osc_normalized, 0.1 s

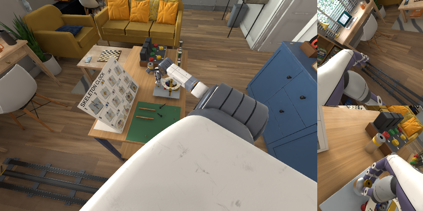R 518 -587 102, 0 1 -100, 81 -59 0, 12, tips 14 32 125, 24 59 125, 6 60 125, -10 43 56, -22 42 51. L 539 151 493, 0 0 -100, -100 0 0, 96, tips 15 12 123, 21 -106 124, 4 -106 125, -13 -107 122, -28 -104 102. Base. Head -52 55. Camera 94 -56 738, 36 -45 -82, -78 -62 0

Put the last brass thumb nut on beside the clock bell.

[-0.001, -0.004, 0.002, -0.003, 0.002, -0.331, 0.99, 0.000, 0.000, 0.000, 0.000, 0.000, 0.000, 0.000, 0.000, 0.000, 0.000, 0.000, 0.000, 0.000, 0.000, 0.000, 0.000, 0.000, 0.000, 0.000, 0.000, 0.000, -1.00, 0.000, 0.000, 0.000, 0.000, 0.000, 0.000, 0.000, 0.000, 0.000, 0.000, 0.000, 0.000, 0.000, 0.000, 0.000, 0.000, 0.000, 0.000, 0.000, 0.000]
